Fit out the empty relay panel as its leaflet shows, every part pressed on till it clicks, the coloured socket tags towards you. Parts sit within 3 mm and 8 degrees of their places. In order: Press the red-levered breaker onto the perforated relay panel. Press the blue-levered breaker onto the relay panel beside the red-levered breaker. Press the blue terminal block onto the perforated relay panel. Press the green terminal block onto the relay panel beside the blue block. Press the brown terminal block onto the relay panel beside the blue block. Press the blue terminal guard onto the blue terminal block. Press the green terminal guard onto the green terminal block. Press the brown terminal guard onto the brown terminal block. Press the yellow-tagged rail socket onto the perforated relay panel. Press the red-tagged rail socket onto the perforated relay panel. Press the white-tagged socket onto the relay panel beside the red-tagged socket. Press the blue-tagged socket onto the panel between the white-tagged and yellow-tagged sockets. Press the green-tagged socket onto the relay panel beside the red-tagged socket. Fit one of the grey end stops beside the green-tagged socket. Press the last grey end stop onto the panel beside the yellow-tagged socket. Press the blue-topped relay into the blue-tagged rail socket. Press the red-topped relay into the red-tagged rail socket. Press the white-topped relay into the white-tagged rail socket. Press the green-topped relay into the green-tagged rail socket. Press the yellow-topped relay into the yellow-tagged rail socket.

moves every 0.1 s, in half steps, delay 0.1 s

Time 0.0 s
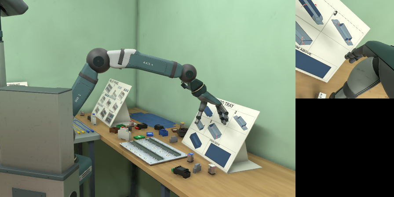C511 R569586562500600500599500511096t515488623i521606624m504606625e454522546

hold
Rm500498500
Ri498500500m500481499
Ri496500500m500456485
Ri495500500m501445462
Rm502459456
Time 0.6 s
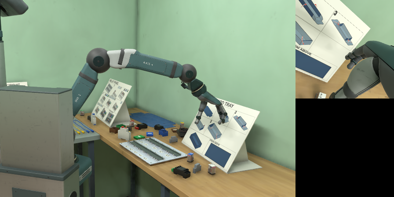C511 R569586562500600500599500511086t515488623i518605624m504573618e454522546

Ri498500500
Rm501496487
Rm501498493
Rm500500495
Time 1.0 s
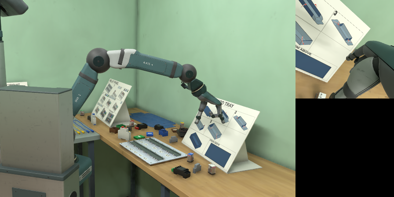C511 R569586562500600500599500511072t515488623i516605624m506544579e454522546

R500498500
R500492500e500492500
R500482500e500482500
R500474500e500474500
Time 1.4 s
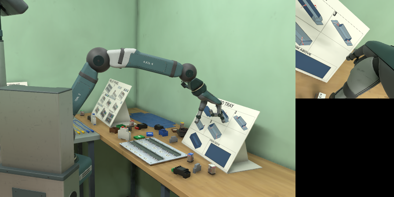C511 R569584562500600500599500511072t515488623i516605624m506544574e454522546

R500468500e500466500
R500462500e500460500
R500454500e500458500
R500448500e499458499
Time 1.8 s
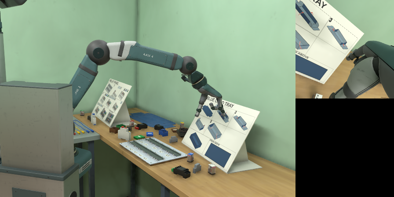C511 R569577562500600500599500511072t515488623i516605624m506544574e454514546

R500450500e499458499
R500456500e500458500
R500458500e500458500
R500458500e500458500
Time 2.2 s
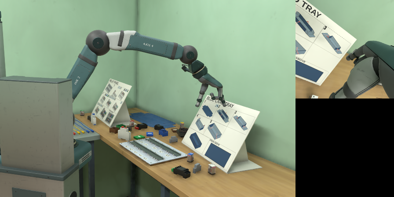C511 R569566562500600500599500511072t515488623i516605624m506544574e453505546

R500460500e500458500
R500460500e500458500
R500458500e500458500
R500458500e500458500
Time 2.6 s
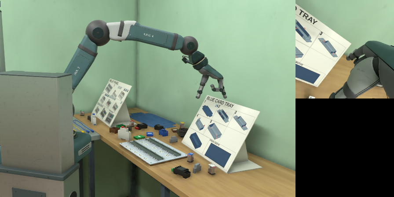C511 R569557562500600500599500511072t515488623i516605624m506544574e453496546

R500458500e500458500
R500460500e500458500
R500458500e500458500
R500458500e500458500
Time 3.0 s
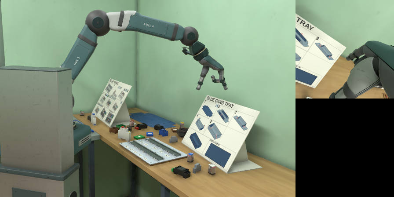C511 R569548562500600500599500511072t515488623i516605624m506544574e453487546

R500456500e500458500
R500460500e500458500
R500458500e500458500
R500458500e500458500
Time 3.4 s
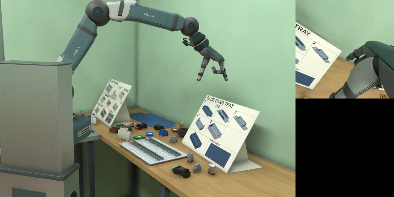C511 R569539562500600500599500511072t515488623i516605624m506544574e454478546

R500456500e500458500
R499458501e500458500
R499460501e500458500
R500460500e500458500
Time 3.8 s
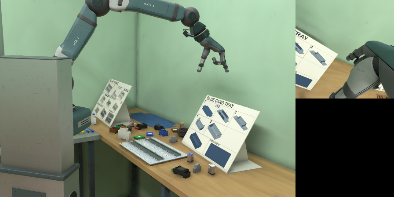C511 R569529562500600500599500511072t515488623i516605624m506544574e453468546

R500458500e500458500
R500456500e500458500
R500458500e500458500
R500458500e500458500
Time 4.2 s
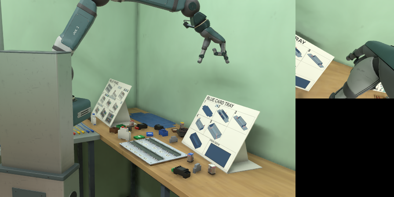C511 R569520562500600500599500511072t515488623i516605624m506544574e453459546

R500460500e500458500
R500466500e500458500
R500476500e501464501
R500484500e500476500
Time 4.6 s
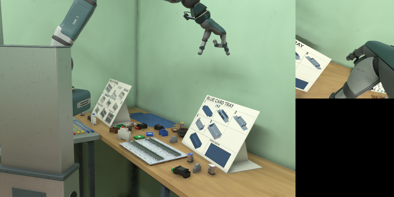C511 R569512562500600500599500511072t515488623i516605624m506544574e454450546

R500490500
hold
hold
hold
R485522516500496500500t500507502i499494502
